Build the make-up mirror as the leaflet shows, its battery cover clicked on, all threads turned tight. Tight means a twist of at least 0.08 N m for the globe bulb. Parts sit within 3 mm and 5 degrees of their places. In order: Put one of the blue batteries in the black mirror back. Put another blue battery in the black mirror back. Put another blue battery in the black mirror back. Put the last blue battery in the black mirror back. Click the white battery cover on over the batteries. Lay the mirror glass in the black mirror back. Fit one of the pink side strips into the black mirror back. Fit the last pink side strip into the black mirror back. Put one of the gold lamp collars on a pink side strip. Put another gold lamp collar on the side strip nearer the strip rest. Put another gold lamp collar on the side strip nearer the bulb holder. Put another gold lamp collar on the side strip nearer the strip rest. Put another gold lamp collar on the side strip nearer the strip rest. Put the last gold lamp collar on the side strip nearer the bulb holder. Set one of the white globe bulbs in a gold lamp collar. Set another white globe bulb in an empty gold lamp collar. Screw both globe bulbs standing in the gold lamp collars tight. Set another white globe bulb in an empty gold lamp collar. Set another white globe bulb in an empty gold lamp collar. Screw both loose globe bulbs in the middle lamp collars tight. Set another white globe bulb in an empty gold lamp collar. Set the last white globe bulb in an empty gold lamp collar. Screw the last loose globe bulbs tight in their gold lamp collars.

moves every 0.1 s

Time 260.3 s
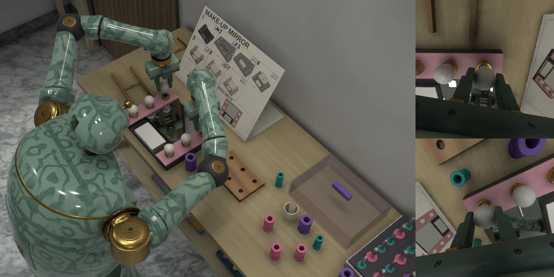C552 R496838525500600500410500457034e503804457 L460837572500600500591500542034e389771575

R505498490 L495498509
hold
hold
hold
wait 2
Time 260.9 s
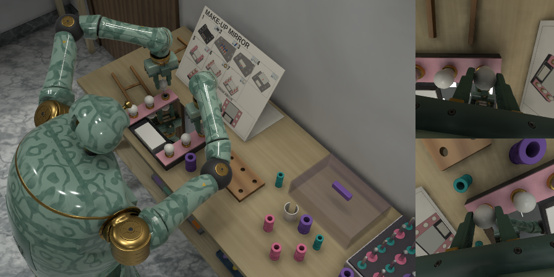C552 R497838524500600500410500457034e505804455 L460837574500600500591500542034e387772575

L500499499
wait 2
L500500499
hold
R499500501 L500500498
R496503506 L503502492
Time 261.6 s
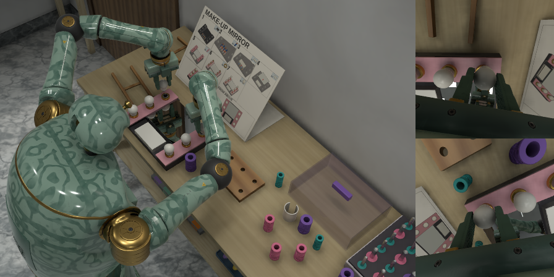C552 R497838524500600500410500457034e505804455 L460837574500600500591500542034e388772575

R493507511 L505505487499500500500
R494508509 L504507490
R498507504 L502507496
R500506500 L500507499
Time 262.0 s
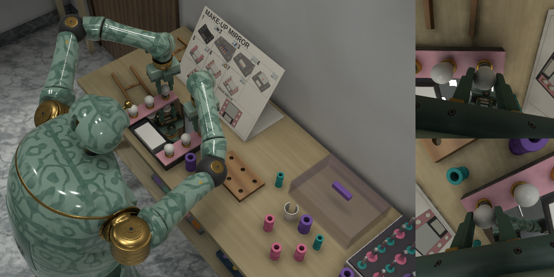C552 R495841527500600500410500457034e502805458 L461840570500600499591500542034e390772575

R500506499 L499506499
R499504500 L499504500500500499506
hold
hold
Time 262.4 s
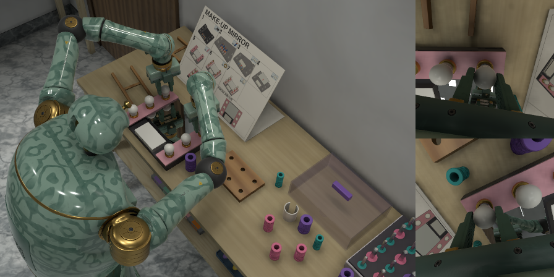C552 R495842527500600500410500457034e502806458 L461841570501600499591499542034e390773576

hold
hold
R499503500500525500500 L499503500500524501500
R500501500500550500500 L499501500501549501500
R500501499500562500500 L499501500500562501500
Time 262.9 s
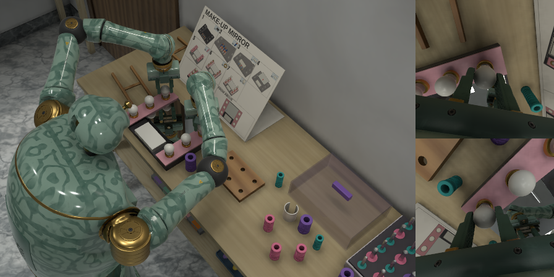C552 R495842527500600500401501489034e503804458 L461841570500600500599500512034e390775576

R500501499500563500500 L499501500500564500500
R500501499500563500500 L499501500500563500500
R500501499500564500500 L499501500500563500500
R500501499501563500500 L499501500499563500500e500509502
